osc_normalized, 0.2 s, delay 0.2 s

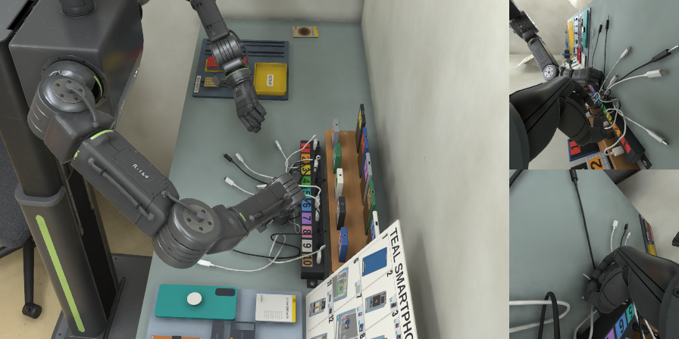R 450 -53 1, 31 11 -94, -65 75 -13, 0, tips 15 30 90, 16 47 91, 6 36 55, -8 34 50, -18 33 45. L 394 156 110, 67 -6 -74, 8 100 -1, 11, tips 14 -23 90, 14 -56 91, 5 -36 62, -8 -34 56, -18 -33 50. Base. Camera 492 -991 1109, -7 70 -71, 99 11 0

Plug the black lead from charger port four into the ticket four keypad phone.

[-0.038, -0.012, 0.018, 0.011, 0.024, -0.050, 1.00, 0.000, 0.008, -0.005, 0.002, -0.006, -0.003, 0.000, 0.006, -0.005, 0.000, 0.000, 0.000, 0.000, 0.000, 0.000, 0.000, 0.000, 0.000, 0.000, 0.000, 0.000, 0.72, 0.000, 0.000, 0.000, 0.000, 0.000, 0.000, 0.000, 0.000, 0.000, 0.000, 0.000, 0.000, 0.000, 0.000, 0.000, 0.000, 0.000, 0.000]
